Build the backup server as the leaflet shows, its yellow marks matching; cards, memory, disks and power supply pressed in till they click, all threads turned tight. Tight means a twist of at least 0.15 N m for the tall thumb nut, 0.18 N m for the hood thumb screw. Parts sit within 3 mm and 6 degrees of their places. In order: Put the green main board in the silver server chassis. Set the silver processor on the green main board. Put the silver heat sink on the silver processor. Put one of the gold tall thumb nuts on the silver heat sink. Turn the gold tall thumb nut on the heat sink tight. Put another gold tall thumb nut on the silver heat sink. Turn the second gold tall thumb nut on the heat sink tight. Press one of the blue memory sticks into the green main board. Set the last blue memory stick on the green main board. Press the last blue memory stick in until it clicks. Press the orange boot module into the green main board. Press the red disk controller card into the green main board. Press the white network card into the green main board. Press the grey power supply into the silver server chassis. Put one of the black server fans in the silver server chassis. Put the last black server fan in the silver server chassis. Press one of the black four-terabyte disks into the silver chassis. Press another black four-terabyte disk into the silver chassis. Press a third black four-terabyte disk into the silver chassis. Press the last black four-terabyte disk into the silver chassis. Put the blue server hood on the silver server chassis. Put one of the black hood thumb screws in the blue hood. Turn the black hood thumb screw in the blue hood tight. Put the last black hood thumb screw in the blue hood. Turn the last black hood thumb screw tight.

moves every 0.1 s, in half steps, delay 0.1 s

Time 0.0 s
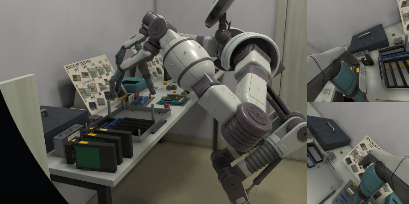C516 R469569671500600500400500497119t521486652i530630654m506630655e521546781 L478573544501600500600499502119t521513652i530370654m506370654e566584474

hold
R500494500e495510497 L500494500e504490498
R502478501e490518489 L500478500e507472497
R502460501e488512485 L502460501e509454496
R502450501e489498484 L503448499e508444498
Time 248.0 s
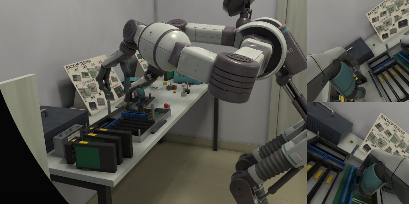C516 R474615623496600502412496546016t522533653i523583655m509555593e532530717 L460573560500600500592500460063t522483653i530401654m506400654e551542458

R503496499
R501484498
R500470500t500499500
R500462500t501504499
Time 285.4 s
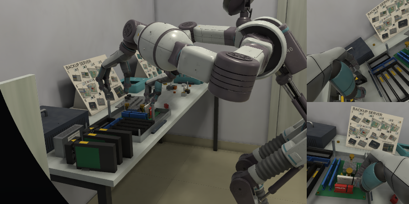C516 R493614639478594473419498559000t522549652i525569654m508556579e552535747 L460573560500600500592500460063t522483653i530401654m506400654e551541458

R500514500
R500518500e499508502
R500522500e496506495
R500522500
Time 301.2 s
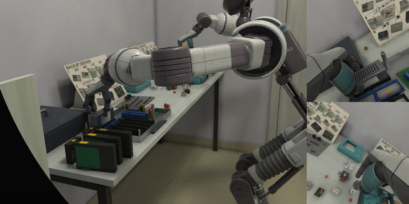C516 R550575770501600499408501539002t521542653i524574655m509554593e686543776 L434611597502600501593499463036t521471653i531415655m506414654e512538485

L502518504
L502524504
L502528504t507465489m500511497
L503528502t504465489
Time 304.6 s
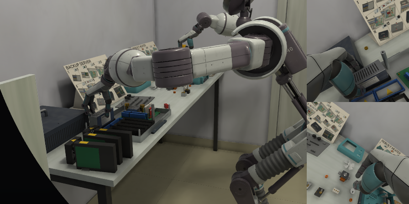C516 R550575770501600499408501539002t521542653i524574655m509554593e686543776 L434611597501600501593499463054t521479653i530405655m506405655e512539485

L502476504
L502466504
L501462503
L500464500
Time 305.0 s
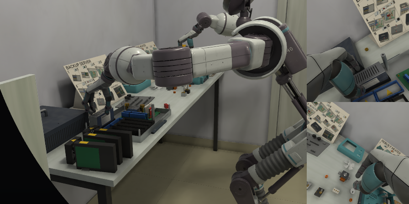C516 R550575770501600499408501539002t521542653i524574655m509554593e686543776 L434607597501600501593499463053t521478653i530405655m506405655e513538485

L498474499
L498486499
hold
hold
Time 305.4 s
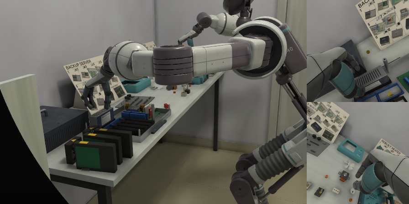C516 R550575770501600499408501539002t521542653i524574655m509554593e686543776 L434601597501600501593499463053t521478653i530405655m506405655e513537485

hold
Lt500501500i500498500m500502499
Lt500509502i498489502m500516491
Lt500522502i495477501m501534471
Lt501525500i493471498m502536456
Lt500525497i494479496m504522452
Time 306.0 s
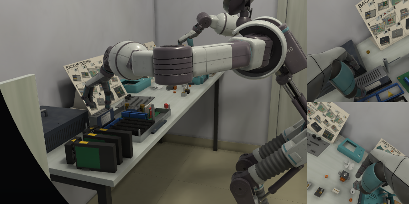C516 R550575770501600499408501539002t521542653i524574655m509554593e686543776 L434601597501600501593499463059t521488655i528393657m504424643e513537485

Lt500516497i497488497m503507469
Lm500501485
Lm500500495
hold
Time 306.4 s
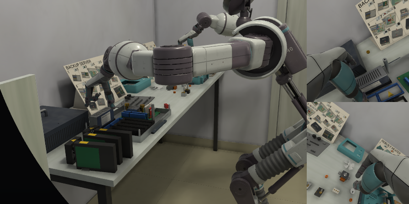C516 R550575770501600499408501539002t521542653i524574655m509554593e686543776 L434601597501600501593499463083t521513652i522374654m509445596e513537485

hold
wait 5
L499498487500508500500t500495501i500501500
L496498472500516500500t500492501i500505501
L494498454500524500500t500492501i500505501
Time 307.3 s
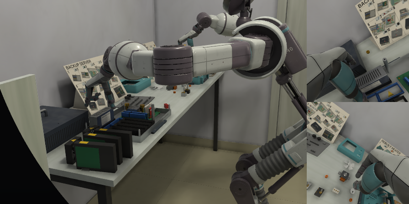C516 R550575771501600499408501539002t521542653i524574655m509554593e686543776 L434601597501600501592499461083t522512652i522374654m509445593e513537484

L491500443500530500500t499494500i499503499
L490498433502536501500t499495500e542502463
L490498430502538501500t500496500e541500464
L490498430502538501500i500502499
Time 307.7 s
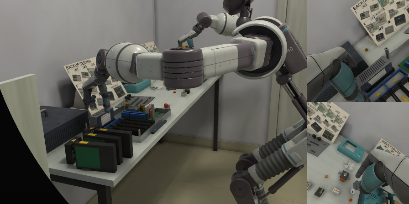C516 R550575770501600499408501539002t521542653i524574655m509554593e686543776 L432601586501600501582499443069t521503653i521382655m509445593e521538477

L490500430500538500500t500493501i500506501m500500499
L487498430500538500500t500499500i500502500
L487498430501540498500
L488498429501540498500
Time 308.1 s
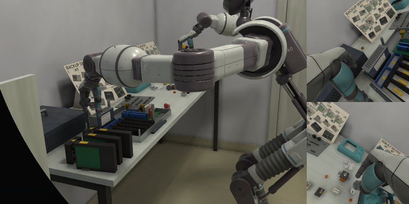C516 R550575770501600499408501539002t521542653i524574655m509554593e686543776 L430601571500600501563501423062t521498654i521386655m509445593e527539472

L488498429500538500500i500499500
L490498430500538500500
L489498432500538500500
L487498430500540500500
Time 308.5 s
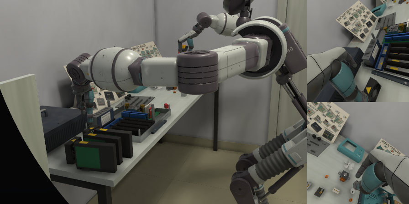C516 R550575770501600499408501539002t521542653i524574655m509554593e686543776 L427600557501600502539501408065t521500653i521384654m509445593e529540470

L487500430498540499500e484492511
L489500432498538499500
L489498432498538499500
L489500432498540499500
